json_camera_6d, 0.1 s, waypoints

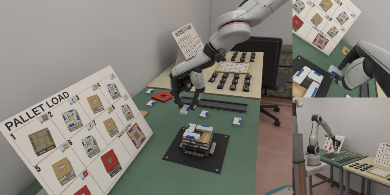R 141 23 787, 7 90 43, -90 -13 42, 10, tips 21 42 176, 22 84 178, 9 64 89, -14 60 80, -31 59 73. Base. Camera 483, -9 -90 -42
{"arm": {"position": [0.141, 0.023, 0.787], "rotation": [-0.436, 0.412, -0.800, -0.897, -0.132, 0.422], "gripper": 0.010, "thumb": [0.021, 0.042, 0.176], "index": [0.022, 0.084, 0.178], "middle": [0.009, 0.064, 0.089], "ring": [-0.014, 0.060, 0.080], "little": [-0.031, 0.059, 0.073]}, "base": [0.000, 0.000, 0.000]}

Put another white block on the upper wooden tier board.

{"arm": {"position": [0.183, 0.061, 0.703], "rotation": [-0.448, 0.413, -0.793, -0.890, -0.126, 0.437], "gripper": 0.000, "thumb": [0.023, 0.054, 0.174], "index": [0.023, 0.074, 0.175], "middle": [0.009, 0.064, 0.089], "ring": [-0.015, 0.060, 0.080], "little": [-0.030, 0.058, 0.074]}, "base": [0.000, -0.001, 0.000]}
